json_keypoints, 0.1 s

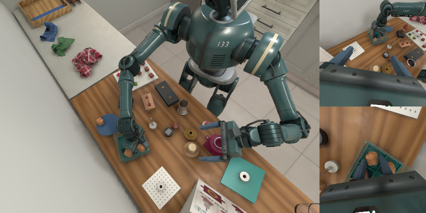R 600 -64 51, 6 16 -99, 98 20 9, 38. L 479 188 268, 43 -71 -56, -88 -46 -10, 110. Base. Camera 688 193 866, -35 -33 -88, -58 81 -7
{"right": {"points": [592.7, -83.0, 168.9, 571.3, -69.6, 48.0, 628.2, -58.1, 53.3]}, "left": {"points": [427.6, 273.4, 335.4, 421.9, 158.5, 262.0, 536.6, 218.4, 274.4]}, "base": [0.0, 0.0, 0.000]}

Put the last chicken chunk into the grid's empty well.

{"right": {"points": [593.8, -88.6, 213.9, 572.1, -75.4, 93.1, 629.1, -63.8, 98.2]}, "left": {"points": [427.5, 273.4, 335.4, 421.8, 158.5, 262.0, 536.5, 218.4, 274.5]}, "base": [-0.1, 0.1, 0.000]}
